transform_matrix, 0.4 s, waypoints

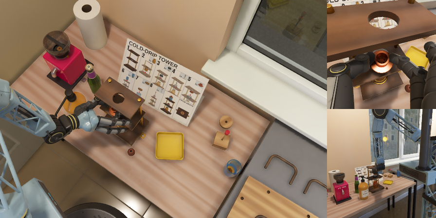R 547 336 245, 88 -9 -47, -10 -99 1, 25, tips 0 -25 176, 30 95 177, 0 24 178, -30 94 176. Base. Camera 364 -162 1505, 26 27 -93, 77 -64 3
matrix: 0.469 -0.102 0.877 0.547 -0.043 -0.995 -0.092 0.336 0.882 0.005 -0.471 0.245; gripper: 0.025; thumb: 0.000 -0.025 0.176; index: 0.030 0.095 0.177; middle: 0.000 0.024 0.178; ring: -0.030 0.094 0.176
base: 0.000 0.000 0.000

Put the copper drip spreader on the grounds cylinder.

matrix: 0.509 -0.101 0.855 0.573 -0.047 -0.995 -0.090 0.334 0.860 0.006 -0.511 0.239; gripper: 0.011; thumb: 0.000 -0.014 0.172; index: 0.030 0.095 0.176; middle: 0.000 0.006 0.172
